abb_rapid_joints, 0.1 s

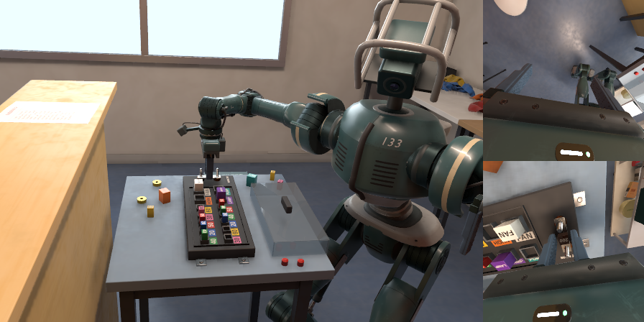R joints 130 99 -120 126 -89 101 62, 301 -411 53, 1 0 -100, -54 -84 0, 27. L joints -11 126 26 91 126 -99 16, 392 408 261, 0 0 -100, 0 -100 0, 110. Torso joints 254. Base. Camera 1020 497 620, -62 -66 -41, -75 66 6
T_ROB_R: MoveAbsJ [129.9,98.7,-119.8,126.4,-88.8,100.9,62.0], vmax, fine, tool0;
T_ROB_R: g_MoveTo 26.6;
T_ROB_L: MoveAbsJ [-11.3,125.8,26.1,91.4,125.9,-99.1,16.3], vmax, fine, tool0;
T_ROB_L: g_MoveTo 110.0;
Set_torso [253.6];
Set_base [0.0,0.0,0.0];

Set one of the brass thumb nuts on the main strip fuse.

T_ROB_R: MoveAbsJ [130.1,98.6,-119.4,126.3,-88.3,101.4,62.1], vmax, fine, tool0;
